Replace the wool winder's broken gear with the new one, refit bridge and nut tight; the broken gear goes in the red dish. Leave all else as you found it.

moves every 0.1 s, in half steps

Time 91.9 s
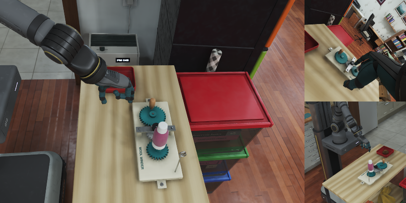C549 R495630360501600500599500512036t513506604i513573606m506536562e397566380

hold
hold
hold
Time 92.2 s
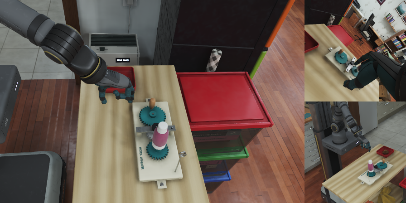C549 R495630360500600500599500512036t513506604i513573606m506536562e397566380

done
